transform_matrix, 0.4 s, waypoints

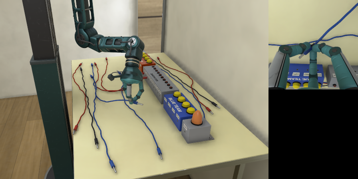R 247 -238 880, 1 -1 -100, 47 88 -1, 4, tips 0 -17 152, 5 3 150, -7 4 150. Base. Camera 42 -1186 1417, 20 87 -45, 97 -22 -1
matrix: -0.884 0.467 0.008 0.247 0.467 0.884 -0.015 -0.238 -0.014 -0.010 -1.000 0.880; gripper: 0.004; thumb: 0.000 -0.017 0.152; index: 0.005 0.003 0.150; middle: -0.007 0.004 0.150
base: 0.000 0.000 0.000

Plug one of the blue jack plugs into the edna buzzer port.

matrix: -0.999 0.026 0.025 0.316 0.025 1.000 -0.013 -0.210 -0.025 -0.012 -1.000 0.855; gripper: 0.027; thumb: 0.000 0.014 0.133; index: -0.024 -0.014 0.123; middle: 0.021 -0.012 0.124
